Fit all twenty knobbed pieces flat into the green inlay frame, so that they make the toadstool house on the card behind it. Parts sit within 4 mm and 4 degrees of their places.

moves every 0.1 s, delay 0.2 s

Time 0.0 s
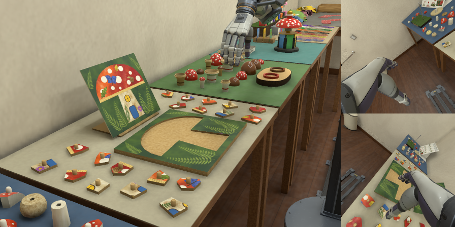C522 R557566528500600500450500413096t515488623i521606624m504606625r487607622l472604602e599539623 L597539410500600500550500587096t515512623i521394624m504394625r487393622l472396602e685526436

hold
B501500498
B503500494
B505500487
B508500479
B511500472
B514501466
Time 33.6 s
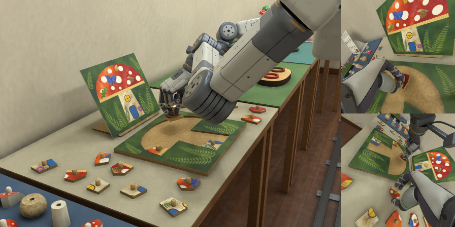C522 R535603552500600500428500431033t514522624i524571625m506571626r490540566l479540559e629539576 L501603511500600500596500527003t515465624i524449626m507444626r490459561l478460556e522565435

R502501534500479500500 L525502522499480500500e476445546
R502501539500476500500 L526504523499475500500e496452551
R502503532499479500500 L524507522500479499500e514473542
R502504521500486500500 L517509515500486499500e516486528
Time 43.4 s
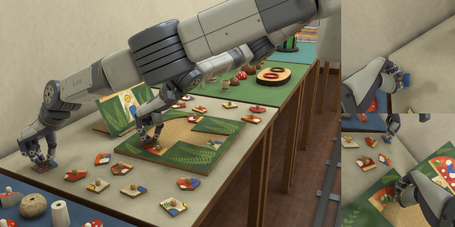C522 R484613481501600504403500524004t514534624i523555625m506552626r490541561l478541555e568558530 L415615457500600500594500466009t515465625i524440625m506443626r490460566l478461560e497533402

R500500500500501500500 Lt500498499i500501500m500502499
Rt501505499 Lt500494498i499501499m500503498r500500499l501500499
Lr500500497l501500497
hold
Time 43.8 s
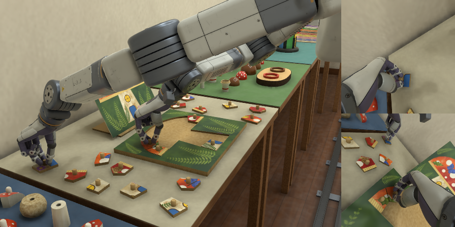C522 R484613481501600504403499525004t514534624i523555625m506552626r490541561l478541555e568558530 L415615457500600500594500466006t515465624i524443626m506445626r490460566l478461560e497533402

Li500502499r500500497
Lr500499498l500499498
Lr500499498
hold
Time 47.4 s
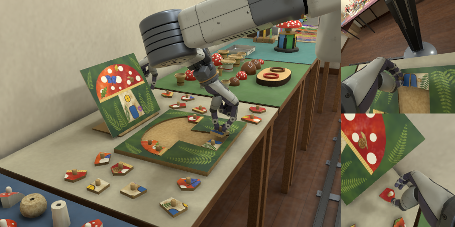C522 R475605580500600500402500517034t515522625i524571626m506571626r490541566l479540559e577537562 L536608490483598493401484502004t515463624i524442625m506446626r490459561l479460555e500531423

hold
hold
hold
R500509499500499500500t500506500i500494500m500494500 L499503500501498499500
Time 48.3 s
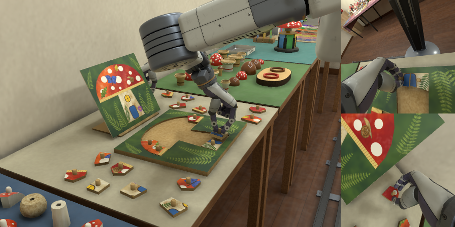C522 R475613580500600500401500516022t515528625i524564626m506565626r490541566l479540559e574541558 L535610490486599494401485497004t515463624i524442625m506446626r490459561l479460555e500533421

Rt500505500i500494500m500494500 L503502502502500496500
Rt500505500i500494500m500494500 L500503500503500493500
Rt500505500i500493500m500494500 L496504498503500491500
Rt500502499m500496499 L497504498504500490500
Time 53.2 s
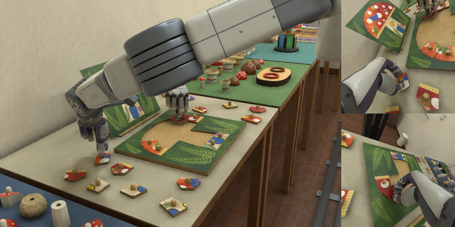C522 R507612525497600501532502405004t515536624i524555625m506555625r490541561l478541555e574544554 L452614465500600500518500402019t515470625i524436625m506437626r490460566l479461560e499532382

R501500504 Lt500495500i500505500m500506500
R501500503 L500500500t500495500i500506500m500506499
R501501502 Lt500499500i500506500m500502499
Li500506500
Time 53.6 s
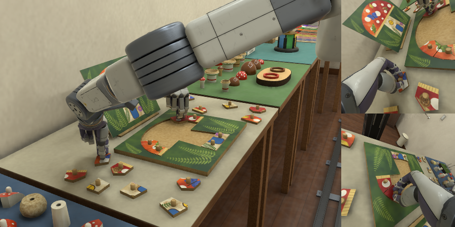C522 R507613526497600501532502405004t515536624i524555625m506555625r490541561l478541555e574544554 L452615465500600500518500402008t515466625i524441626m506443626r490460566l479461560e499532383

R501501501501501500500 Lt500494498i499502499m500503499r500500499l500500499
Lt500493498r500500497l500500497
Lt501492498m500504499
R500500500 Li499502499r500500497
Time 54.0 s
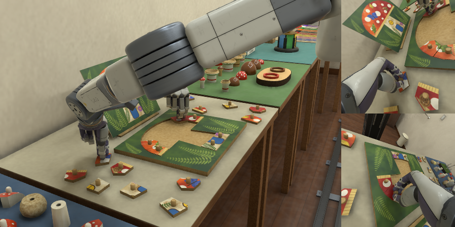C522 R507613526497600502531503405004t515536624i524555625m506555625r490541561l478541555e575544555 L452615465500600500518500402004t515465625i524446626m506445626r490460566l479461559e499532383

Lt500494499i499503499r500499498l501499498
Lr500499498
hold
hold
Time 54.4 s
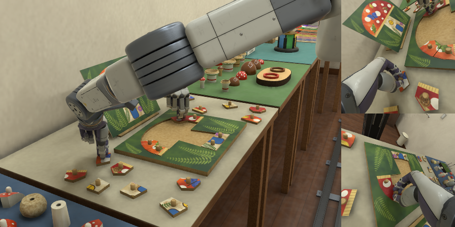C522 R507613526497600502531503405004t515536624i524555625m506555625r490541561l478541555e575544555 L452615465500600500518500402004t515464625i524444626m506446626r490459562l479460556e499532383

Rt500502500i500499500m500499500 L500495500
Rt500501500i500499500m500499500 L501489501
Rt500498500i500502500m500502500 L506482506500501500500
R500499501t500496500i500504500m500504500 L513479513500502500500e494484499
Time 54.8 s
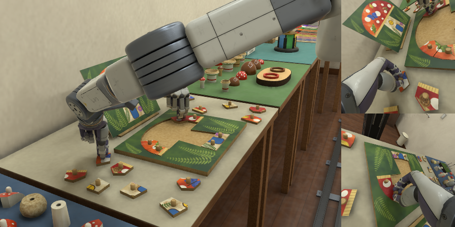C522 R507613526497600502531503405005t515536624i524556626m506555625r490541561l478541555e575544555 L452614465500600500518500402004t515464625i524444626m506446626r490459561l479460556e499531382

R500495501t500489500i501513500m500513500r500500501l500500501e499495504 L524479522500504500500
R500489502500501500500t500488500i500515499m500516499r500499503l500500502 L533482531500505500500
R500484507499503500500t500492500i499511500m500511500 L542488539500507499500
R500483516499506499500r500499503l500500502 L545493543500508500500
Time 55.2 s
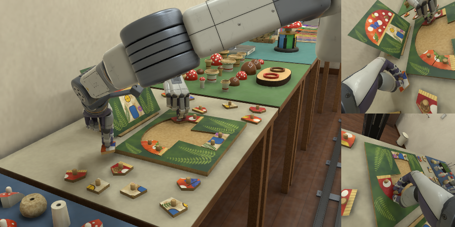C522 R507612527497600502531503405020t515529624i525563626m506564625r490541561l478541556e575543556 L459606471500600501514501401004t515464625i524444626m506446626r490459561l479460555e496525382

R499484530499511499500r500500502 L543498541500507500500e495497526
R499486541499515499500m500499500r500500502 L537502535500506500500e496498525
R499490551499518499500i500499500 L527507525500505500500
R499495554499520499500l501499501 L517509516
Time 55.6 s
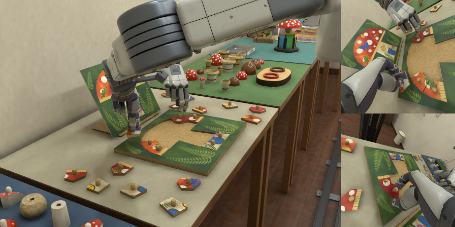C522 R507605535498600501520501402033t515523624i523571626m506572625r490540565l478540558e578540561 L476603488500600500504500400004t515464625i524444626m506446626r490459561l479460555e494523392

R499498551499519499500 L508511508
R499501544500517500500 L504511503
R498503532500512500500 L501509500
R499504521500508500500l500499501 L500506500500501500500
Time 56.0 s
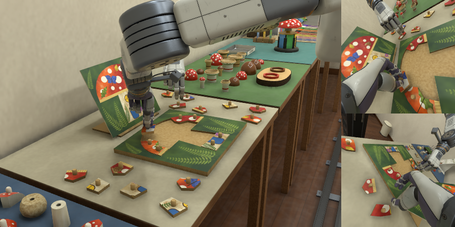C522 R507603556500600500494500400033t515523624i523571626m506571625r490540566l478540559e582538565 L482607494500600500501500400004t515464625i524444626m506446626r490459561l479460555e495526396

R499504511 L500503500
R500505505501502500500 L500502500
R500505501
R500505500
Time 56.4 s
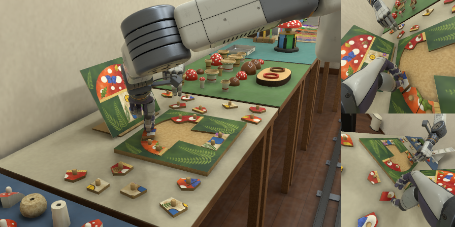C522 R506605563500600499484499401032t515523624i523570626m506571625r490540566l478539560e581538565 L483609494500600500500500400004t515464625i524444626m506446626r490459561l479460555e495527397

hold
R500502499
hold
hold
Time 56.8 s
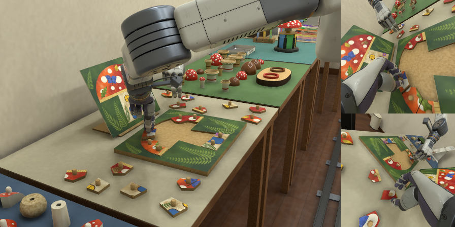C522 R506606564500600500483500401032t515523624i523570626m506571625r490540566l478539560e581538564 L482609494500600500500500400004t515464625i524444626m506446626r490459561l479460555e495527397

hold
R500510501t500505500i500494500m500495500 L500503500499500500500
R500519501 L500507501498500501500
R500521500t500505500i500494500m500495500 L501508501
R500516500t500504500i500494500m500495500 L500506500
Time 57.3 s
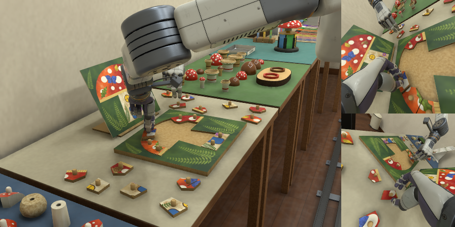C522 R507609564500600500483500401028t515525624i524568626m506568625r490540566l478539560e579539563 L482610494500600500500500400004t515464625i524444626m506446626r490459561l479460555e495528398

R500510500t500504500i500494500m500495500 L499504499
R500506500t500504500i500494500m500495500 L499502498
Rt500504500i500493500m500495500 L498501497
Rt500504500i500494500m500495500 L497500497
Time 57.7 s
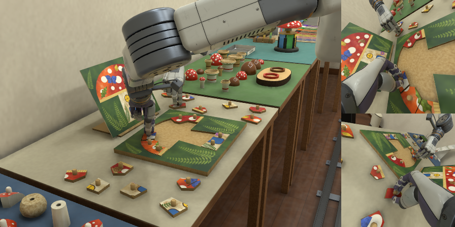C522 R507614564500600500483500401017t515530624i524561626m506563625r490540566l478539560e578541560 L482612494499600499500499400004t515464625i524444626m506446626r490459561l479460555e495528398

Rt500504500i500493499m500495500 L497500498
Rt500504500m500495500
Rt500501500m500499500 Lt499494498m500503499l500500499
Rt501505498m500498498r500500499l501501499 L500501500500499500500
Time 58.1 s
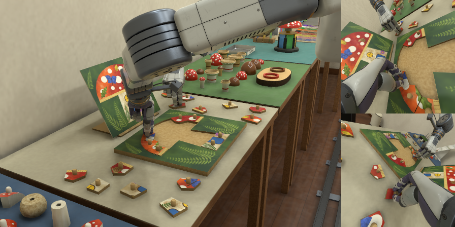C522 R506615564500600500483500401006t515534625i524553626m506557626r490540566l478539560e577541560 L481613493499600499500499400004t515464625i524444626m506446626r490459561l479460555e496529397

Rr500500497l501501498
Rt501506498i499497499m500496498l501500497
Rt500505499m500496499r500500497l500500497
Rr500501497
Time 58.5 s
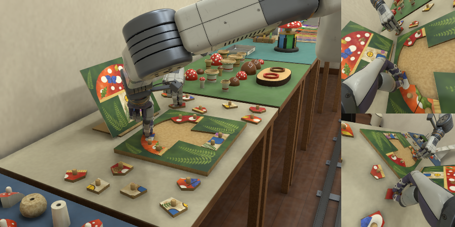C522 R506615564500600500483500401004t515535624i524552625m506556625r490540565l479539559e577541560 L481613493499600499501499400004t515464625i524444626m507446626r490459561l479460555e496529397

Rl500501498
hold
hold
R500495500 Lt499497499i500501499m500501499
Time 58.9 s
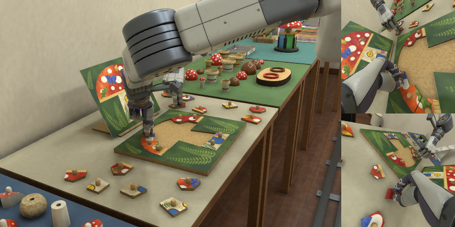C522 R506615564500600500483500401004t515535624i524551625m506556626r490541561l478540555e577541560 L481613493499600499501499400004t515464625i524444626m507446626r490459561l479460555e496529397

R501489498 Lt500499500i500500501m500501500
R502482493500498500500e511493513 Lt500502500i500498500m500498500
R505479484499496500500 L500499500t500504500i500496500m500496500
R506478472499492500500 L501495500t500510499i500491499m500487499r500500501l500500501
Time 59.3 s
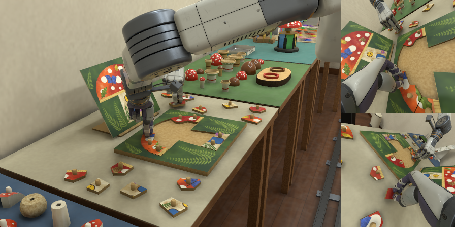C522 R507612563500600500483500401004t515535624i524551625m506556626r490541561l478540555e578540561 L481613493499600499501499400006t515465625i524443626m507445626r490459561l479460555e496529397

R507483461500490500500 L500489498500499500500t500513499i500485499m500483499r500500502l500500502
R502489450500487500500 L497484491500495500500t500509500i500489500m500488500l500500503
R497494444500485500500 L493483481500489500500t500504500r500500502l500500502e497484479
R487497443500484500500 L488485467500480500500r500500502l500500502e499483467
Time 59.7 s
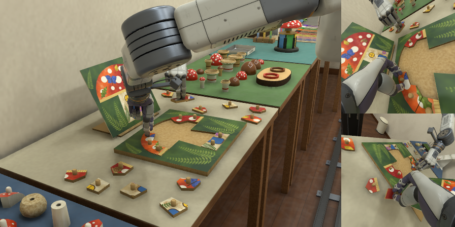C522 R509604548499600500497500400004t515535624i524551625m506556626r490541561l478540555e584539566 L481609492499600499503499400032t515477624i524430625m507429625r490459563l479460557e495526395

R479498446500484500500i500499500 L484487455501473500500
R475501454499486500500 L480491443501466499500m500501500r500500502
R476503463499489500500 L479495439501463499500l500501501
R480506475500492500500 L479498442501465500500r500501501
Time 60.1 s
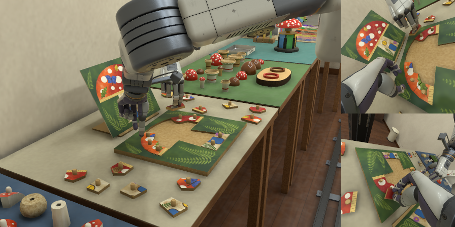C522 R503603529499600500517500401004t515535624i524552626m506556626r490541561l478540555e576541559 L476604478499600499531499405034t515477624i524429626m507428626r490459565l478460558e495522384

R486509485500495500500 L483500451501470500500
R493512494500497500500 L487502465500478500500
R497511498 L492504478500486500500
R499509500 L496505490500493500500
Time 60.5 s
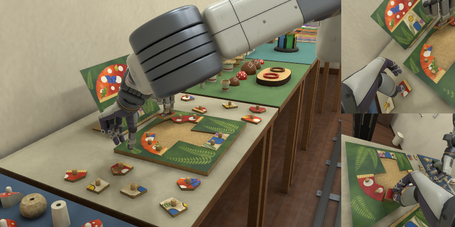C522 R496606519500600499527499404004t515535624i524552626m506556626r490541561l478540555e564540547 L468603456500600500570500429033t515477624i524429626m507429626r491460566l478461559e503525364

R500507500 L498506495
L499505499499499500500
R500502500 L500505500e498499503
L500503500500500500500
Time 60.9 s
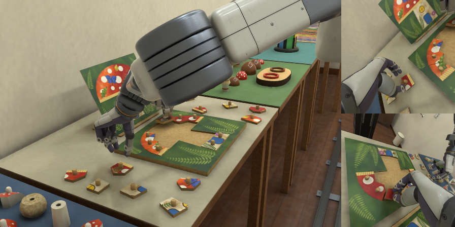C522 R495609519500600499528500404004t515535624i524552626m506556626r490541561l478540555e562541543 L467605451500600500577500436033t515477624i524429626m507429626r491460566l478461559e505526360

L500502500
hold
hold
hold
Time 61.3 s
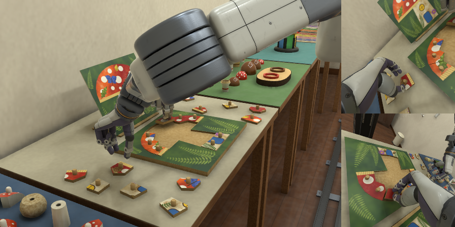C522 R495610519499600499528500404004t515535624i524552626m506556626r490541561l478540555e562541543 L467607451500600500577500436033t515477624i524429626m507429626r491460566l478461559e505526361

R500503500500500501500 L500509500t500495500i500506500m500506500
R500506500500501502500e502500503 L500518500
R500507500 L500520500t500495500i500506500m500506500
R499505501 L499516501t500496500i500506500m500506500
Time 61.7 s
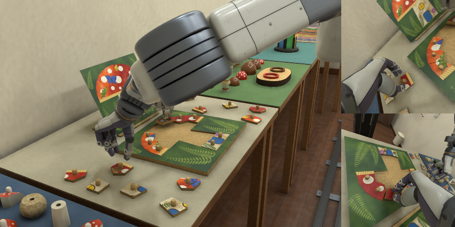C522 R495611519498600499527500404004t515535624i524552626m506556626r490541561l478540555e563541544 L467610451500600500577500436026t515474624i524433626m507434626r491460566l478461559e505528362

R500504501 L500510501t500496500i500506500m500506500
R500502502 L500506500t500496500i500506500m500506500
R500501503 Lt500496500i500507500m500506500
R500500504 Lt500495500i500506500m500506500
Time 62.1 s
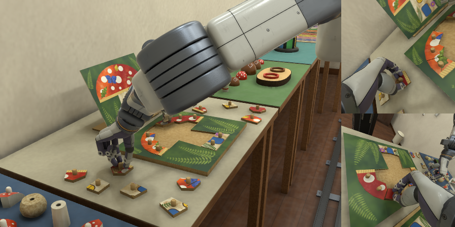C522 R495613519498600499527500404004t515535624i524552626m506556626r490541561l478540555e563541543 L467615451500600500577500436014t515469624i524440626m507441626r491460566l478461559e505530363

R500500503 Lt500495500i500507499m500506499
R500500503 Lt500495500i499506499m500506499
R500501501 Lt500497499i499503499m499502499
R500501500500501500500 Lt500495498r500499498l501500498
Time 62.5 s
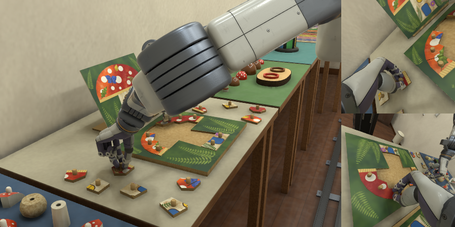C522 R495613520498600499527500404004t515535624i524552626m506556626r490541561l478540555e563541543 L467615451500600500577500436005t515466625i525446626m507446626r491460566l478461559e505530363

Lr500500497
Ll501500497
Lm500502499r499500497
hold
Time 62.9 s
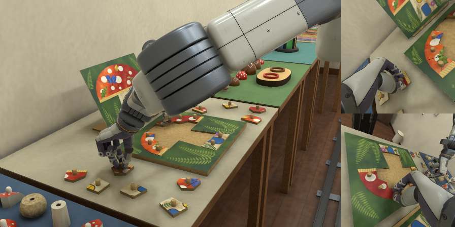C522 R495613520498600499526500404003t515535624i524552626m506556626r490541561l478540555e563541543 L467615451500600500577500436004t515466624i524446626m506446626r491460563l479461557e505530363

Ll500499499
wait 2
Rt500502499m500498499 L500495500
Rt500499500i500499500m500499500 L501489501
Rt500498500i500502500m500502500 L505481507500504500500
R500499500t500496500i501507501m500504500 L511478514500510501500
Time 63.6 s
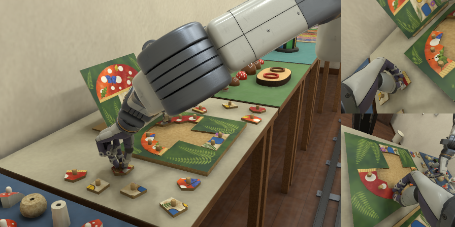C522 R495613520498600499526500404004t515535624i524552626m506556626r490541561l478540555e563541543 L467614451500600500577500436004t515466624i524446626m506446626r490460561l479460555e505530363

R500495500t500490500i501515499m500511499r500500501l500500501 L518479525501517502500
R501489501500501500500t500488500i500518499m500514499r500500502l500500502 L526484535501523502500e490491513
R506485507500504500500t500492500m500511500r500499503 L532489544501529503500e486491523
R512483515500509500500i499507500m500505500r500499503l500500502 L536493549501533504500e484491531
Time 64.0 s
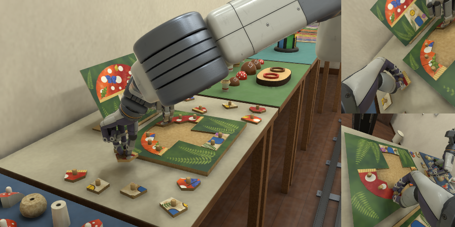C522 R495612520498600499526500403014t515530624i525558626m506561626r490541561l478540555e563541544 L471606457499600501568501427004t515465624i524446626m506446626r490460561l479460555e504526363

R520484528500517500500r500500502 L538497551500534504500
R527485539499524500500i499500500r500500502l500500501 L539499552500534504500
R530490552499532499500l501500501e559499546 L540499552500534505500
R528494559499537499500e560496541 L539500551500535505500
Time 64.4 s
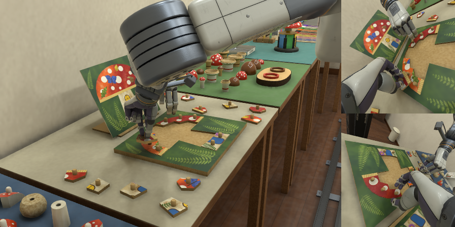C522 R499606526498600500514501401034t515523624i524571625m506571625r490540564l478540558e572541555 L484603475494600503531505405004t515465624i524446626m506446626r490460561l479460555e498523375

R521498565499540499500e555495532 L539500551499535505500
R513500566499541500500l500499501e546495523 L536500549498533505500
R502500568499542500500e533493515 L533501545498530505500
R493500567500542500500 L528503538499526505500
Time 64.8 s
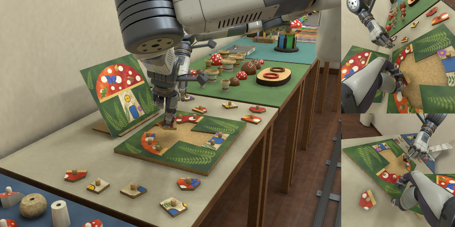C522 R510603548499600500466500406034t515522624i523571625m506571625r490540566l479540558e595540571 L500603496490599506483504402004t515465624i524446626m506446626r490460561l479460555e492516399

R483500566500541499500 L522506527499519503500
R476500562500539499500 L514508517500513502500
R472501553500533500500 L506509508500507501500
R472502543501527500500 L503509503
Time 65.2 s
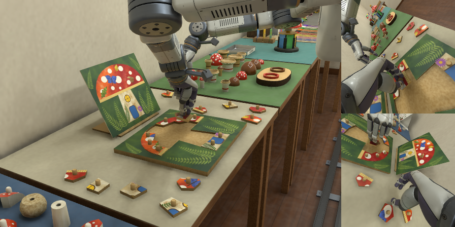C522 R508603579500600499416499446034t515522624i523571625m506571625r490540566l478539559e602538575 L512605513486599508447499415004t515465624i524446626m506446626r490460561l479460555e495517420

R478503530501519500500 L501507501
R484503519501512500500 L500506500
R491505509501506500500 L500503500
R495505503 L501502500
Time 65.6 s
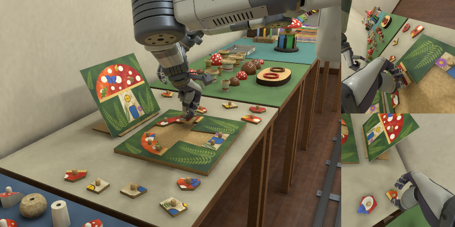C522 R499603595500600499403500477034t515522624i523571625m506571625r490540566l478539559e595537573 L513608514485599509444499417004t515465624i524446626m506446626r490460561l479460555e496520421

R498505500
R500505500
R500504500
hold
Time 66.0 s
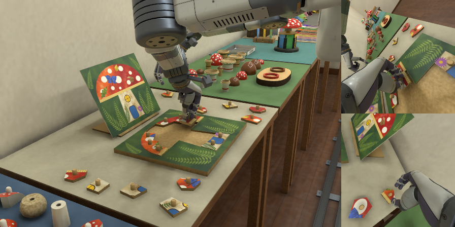C522 R496605597500600500402500482034t515522624i523571625m506571625r490540566l478539559e591537571 L513609515485599509444499417004t515465624i524446626m506446626r490460561l479460555e496521421

hold
hold
R500510499t500505500i500496500m500495500 L499503499501501499500
R500519499 L499506498502502499500
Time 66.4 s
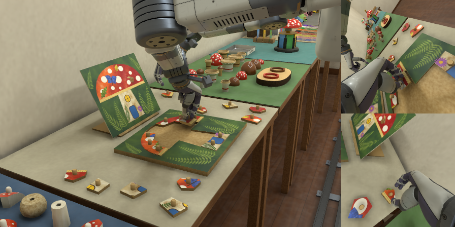C522 R496606597500600500402500482034t515522624i523571625m506571625r490540566l478539559e591538570 L513609515485599509444499417004t515465624i524446626m506446626r490460561l479460555e496521421

R500522499t500505500i500496500m500495500 L499507497502502499500
R499516500t500504500i500496500m500495500 L499504499
R500510500t500504500i500496500m500495500 L501502499
R500505500t500504500i500496500m500495500 L502501500
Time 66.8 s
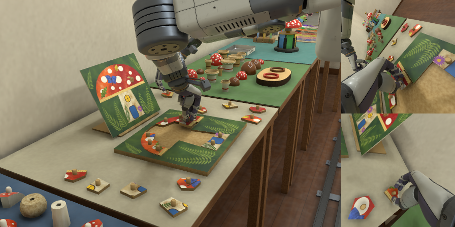C522 R496613597500600500402500482024t515527624i523567625m506566625r490540566l478539559e588540568 L513611514487598511442502419004t515465624i524446626m506446626r490460561l479460555e496524419

R500502501t500504500i500496500m500495500 L501501500498500497500
R500501500t500504500i500496500m500495500 L498502500496500493500e503509502
Rt500504500i500496500m500495500 L497503501495500491500
Rt500504500i500496500m500495500 L497504502495500491500
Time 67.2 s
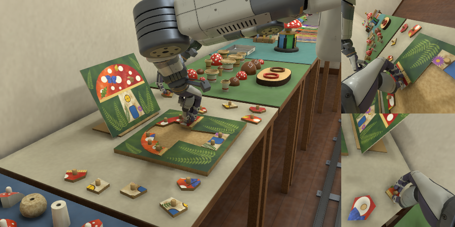C522 R496615597500600500402500482012t515533624i523561625m506559625r490540566l478539559e587541566 L514612514491599509442502418004t515465624i524446626m506446626r490460561l479460555e497526419

Rt500505500i500496500m500495500 L499502503497500493500
Rt499505500i500496500m500495500 L501501503498500495500
Rt500502499i500499500m500499499 L501500503499499498500
Rt500504498i500498499m500499498r500500498l501500499 L501501503499499499500
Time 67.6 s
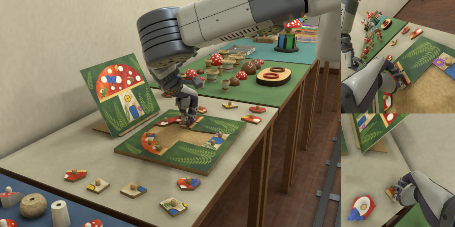C522 R496615597500600500402500482005t515536625i524558626m507554626r490540566l478539559e587541566 L513613515501600504442504418004t515465624i524446626m506446626r490460561l479460555e499531421

Rr500500497l501500497
Rt500507498i499496499m500496499
Rr500500497
Rr500501498l500501498
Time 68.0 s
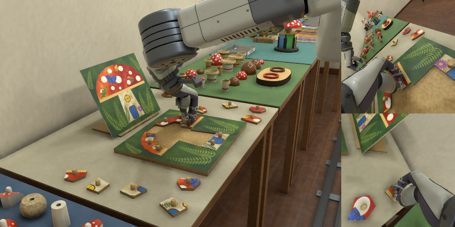C522 R496615597500600500402500482004t515536624i524558625m507554625r490540564l479539557e587541566 L514613515502600503443504418004t515465624i524446626m506446626r490460561l479460555e499531422

hold
R500497500 Lt500498499i499501499m500501499
R500492500 Lt500501500i500501500m500501500
R502485496e514492512 Lt500502500i500498500m500498500
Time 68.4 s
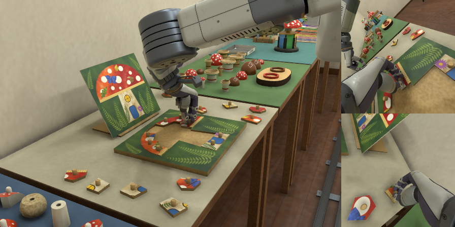C522 R496615597500600500402500482004t515536624i524557626m507553625r490541561l479540555e587541566 L514613515502600503443504418004t515465624i524446626m506446626r490460561l479460555e499531422

R506479488501501500500 Lt500504500i500496500m500495500
R513478476501503501500 L500497500t500510500i501487500m500487500r500500501l500500501
R519482463500504502500 L501492500t500512500i500485500m500484500r500500502l500500502
R524487450500504502500 L499487496500499500500t500507500i500488500m500488500
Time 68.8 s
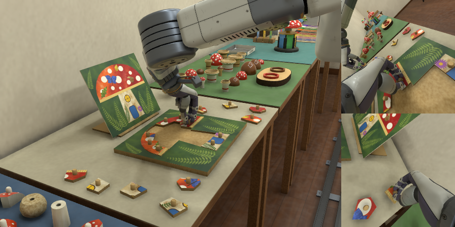C522 R498607592499600501401500484003t515536624i524557626m507553625r490541561l479540555e597538573 L514613515502600503443504418014t515470624i524441626m506441625r490460561l479460556e499531422

R525490438500505502500 L496484488500497500500r500500502l500500502
R523495430500505502500t501506499i499496499m499498500r500500499 L489483477500495500500m500499500r500500502e488479476
R519497426500506503500 L485485465500493500500r500500502
R515499426500506503500 L480487454499491500500r500500502
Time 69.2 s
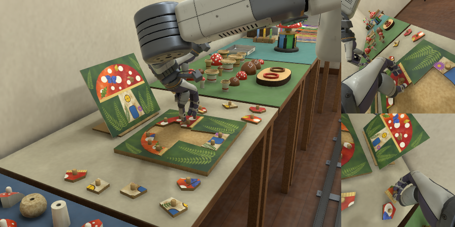C522 R508603570497600503401497490004t515536624i524557626m507553626r490541561l479540555e613536579 L512607511502600503446504416033t515478624i524429626m506429626r490460564l478460558e496525417

R510500426500507503500 L477492445499490500500l501501501
R504500426500507503500 L475496440499489500500e497484442
R499500426501507503500 L475499438499488500500e502486442
R494500427501506503500 L474500439499488500500e506488444
